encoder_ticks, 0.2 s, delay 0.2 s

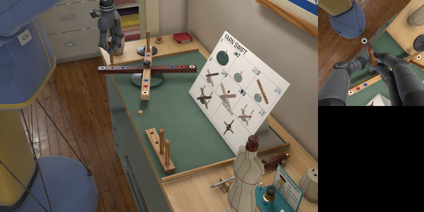R joints 122 11 -100 133 -59 19 153, 436 123 180, -3 11 -99, 46 88 8, 1, tips 0 -13 176, 15 15 179, -15 5 175. Torso joints 584. Camera 760 -1192 862, -8 80 -60, 100 8 -2
3442,2176,910,3557,1374,2259,3787,1,0,-13,176,15,15,179,-15,5,175,584

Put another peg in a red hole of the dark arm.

3431,2170,900,3561,1377,2240,3789,0,0,-8,174,15,6,175,-15,5,175,584
